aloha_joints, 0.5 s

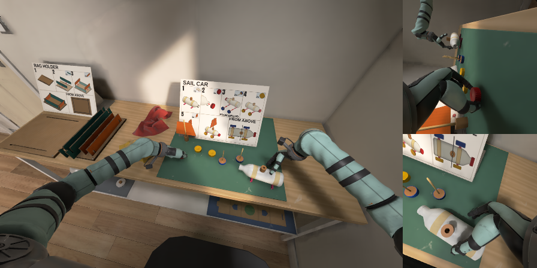R joints 41 43 -35 88 92 -96 85, 487 -193 77, -47 43 -77, 81 -14 -57, 73, tips 13 -3 104, 19 81 107, 5 84 105. L joints 28 46 -38 85 102 -43 -81, 515 206 19, 51 -9 -85, -3 99 -12, 18, tips 10 -18 104, 13 -59 106, 6 -38 53. Torso joints 266. Base. Head 11 42. Camera 126 16 642, 65 15 -74, 20 -98 -2
[0.489, 0.810, -0.657, 1.476, 1.775, -0.744, -1.407, 0.22, 0.010, -0.018, 0.104, 0.013, -0.059, 0.106, 0.006, -0.038, 0.053, 0.711, 0.758, -0.619, 1.528, 1.608, -1.671, 1.485, 0.91, 0.013, -0.003, 0.104, 0.019, 0.081, 0.107, 0.005, 0.084, 0.105, 0.266, 0.000, 0.000, 0.000, 0.198, 0.739]

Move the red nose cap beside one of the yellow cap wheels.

[0.489, 0.808, -0.655, 1.470, 1.780, -0.746, -1.412, 0.47, 0.013, -0.003, 0.105, 0.012, -0.071, 0.105, 0.005, -0.038, 0.058, 0.655, 0.722, -0.648, 1.554, 1.519, -1.612, 1.493, 0.88, 0.013, -0.003, 0.104, 0.020, 0.082, 0.105, 0.005, 0.082, 0.105, 0.266, 0.000, 0.000, 0.000, 0.198, 0.739]
